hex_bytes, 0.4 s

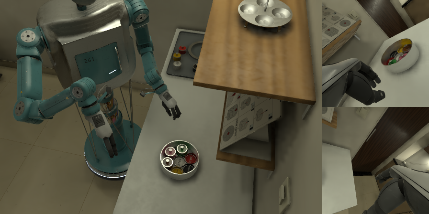R -212 927 584, 0 100 0, 47 0 -88, 96, tips 15 -12 123, 21 106 124, 4 106 125. L 37 1205 911, 19 97 -15, -67 24 71, 20, tips 15 -30 125, 22 -64 126, 4 -64 126. Base. Camera 1319, -1 78 63, 100 2 0

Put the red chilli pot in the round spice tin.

80080080080080080000080080080080080080080080080053DA107A08026FE471CB9800800800800800800800800800800800800
